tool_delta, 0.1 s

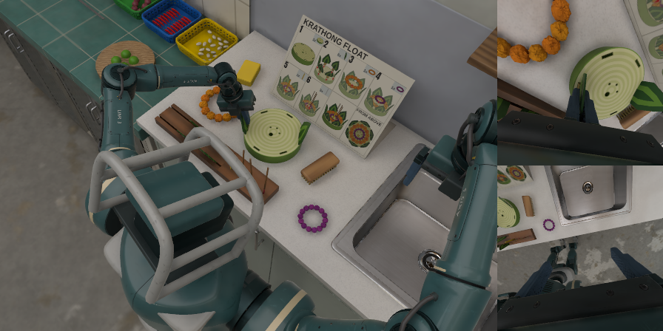R 328 653 321, 0 100 0, 75 0 -66, 110. L -14 1119 838, 28 96 -6, 94 -29 -17, 5. Base. Camera 2109, 0 86 51, 100 0 0

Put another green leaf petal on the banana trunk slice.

R500500500 L500498506500500500495 B500500500
